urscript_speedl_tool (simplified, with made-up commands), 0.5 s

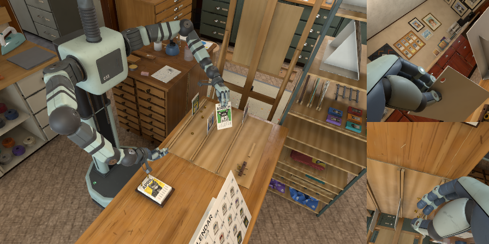R -45 865 677, 87 -3 50, -15 93 33, 14, tips 13 26 104, 20 52 106, 5 53 105, -8 33 55. L 235 773 908, 17 77 -61, -31 63 71, 0, tips 12 -34 104, 20 -44 105, 4 -43 105, -8 -36 47. Base. Camera 1048, 3 71 71, 100 -4 0

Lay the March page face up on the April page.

right: speedl(in_tool([-0.100, -0.068, 0.168, 0.21, 0.47, 0.40]), a=5)
right: rq_move(210)
right: set_thumb([0.000, 0.000, 0.000])
right: set_index([0.000, 0.000, 0.000])
right: set_middle([0.000, 0.000, 0.000])
right: set_ring([0.000, 0.000, 0.000])
left: speedl(in_tool([0.166, -0.044, 0.057, 0.22, 0.14, 0.26]), a=5)
left: rq_move(255)
left: set_thumb([0.000, 0.000, 0.000])
left: set_index([0.000, 0.000, 0.000])
left: set_middle([0.000, 0.000, 0.000])
left: set_ring([0.000, 0.000, 0.000])
set_base([0.000, 0.000, 0.000])
